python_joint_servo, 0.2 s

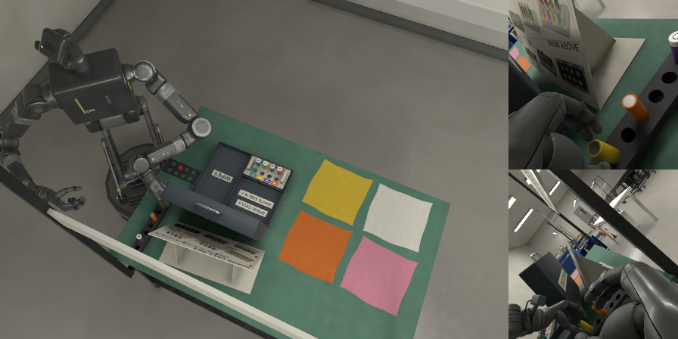R joints -4 50 -9 111 134 -37 4, 389 -169 990, -10 99 0, 99 10 0, 36, tips 15 21 124, 24 72 125, 6 72 125, -10 40 66, -21 39 60. L joints 55 32 -70 111 23 -101 90, 467 133 870, 0 0 -100, -90 -43 0, 33, tips 15 -23 125, 24 -72 125, 6 -71 126, -10 -40 66, -21 -39 60. Torso joints 312. Base. Camera 1252 339 2564, -43 12 -90, 30 95 -1
right.servo_j([-0.066, 0.866, -0.151, 1.944, 2.340, -0.650, 0.071])
right.gripper.move(0.036)
right.move_thumb(0.015, 0.021, 0.124)
right.move_index(0.024, 0.072, 0.125)
right.move_middle(0.006, 0.072, 0.125)
right.move_ring(-0.010, 0.040, 0.066)
right.move_little(-0.021, 0.039, 0.060)
left.servo_j([0.961, 0.562, -1.224, 1.944, 0.406, -1.766, 1.567])
left.gripper.move(0.033)
left.move_thumb(0.015, -0.023, 0.125)
left.move_index(0.024, -0.072, 0.125)
left.move_middle(0.006, -0.071, 0.126)
left.move_ring(-0.010, -0.040, 0.066)
left.move_little(-0.021, -0.039, 0.060)
torso.move(0.312)
base.move(0.000, 0.000, 0.000)

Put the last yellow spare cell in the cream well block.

right.move_index(0.024, 0.073, 0.125)
right.move_ring(-0.010, 0.041, 0.066)
left.gripper.move(0.025)
left.move_thumb(0.015, -0.028, 0.125)
left.move_index(0.024, -0.068, 0.125)
left.move_middle(0.006, -0.066, 0.126)
left.move_ring(-0.010, -0.041, 0.066)
